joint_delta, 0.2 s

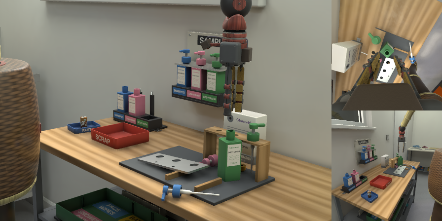R joints 22 55 -6 88 1 43 30, 677 -261 220, 0 1 -100, -79 -61 0, 45. Torso joints 420. Base. Camera -69 -1326 517, 44 87 -23, 89 -45 1

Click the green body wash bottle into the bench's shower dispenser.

R501509503494500494499500 B500500500
